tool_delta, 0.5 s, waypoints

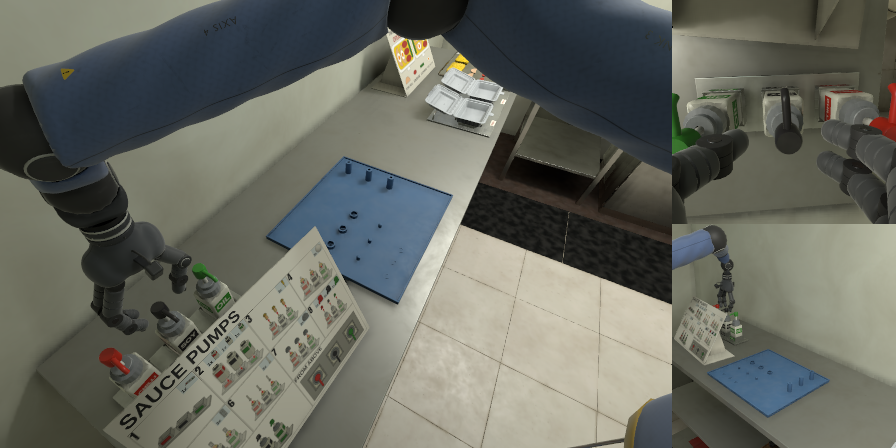R -321 521 286, -3 100 -6, -59 -7 -81, 61, tips 0 -42 177, 15 41 178, -15 41 178. Base. Camera 729, 0 74 67, 100 -1 0

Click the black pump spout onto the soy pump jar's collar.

R538451409500500500500t500500500i500500500m500500500 B500500500
